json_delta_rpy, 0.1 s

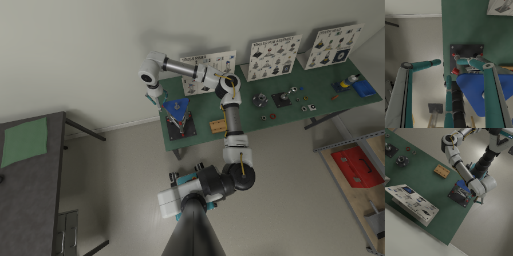R 558 27 1067, 2 4 -100, -57 -82 -5, 49, tips 0 -30 200, 27 16 199, -27 16 199. Base. Camera 57 -22 1866, 34 -11 -93, -31 -95 0

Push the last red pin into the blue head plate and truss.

{"arm": {"position": {"x": 3.4, "y": 3.8, "z": 2.0}, "rotation": {"roll": 0.7, "pitch": -1.2, "yaw": 0.0}, "grip": 0.32, "thumb": {"thumb_x": 0.0, "thumb_y": -6.1, "thumb_z": 0.0}, "index": {"index_x": 5.2, "index_y": 3.0, "index_z": 0.0}, "middle": {"middle_x": -5.3, "middle_y": 3.2, "middle_z": 0.1}}}
